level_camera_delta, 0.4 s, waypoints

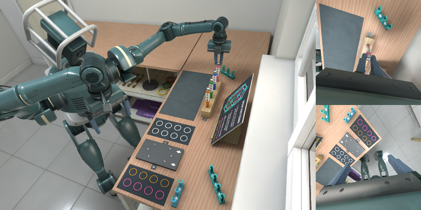R -225 538 503, 0 100 0, -81 0 -59, 110. L 236 700 1015, 2 100 0, 93 -2 -37, 15. Base. Camera 1638, -9 69 72, 99 13 0

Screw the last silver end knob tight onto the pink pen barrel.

R500500500 L500502500500605500485 B500500500
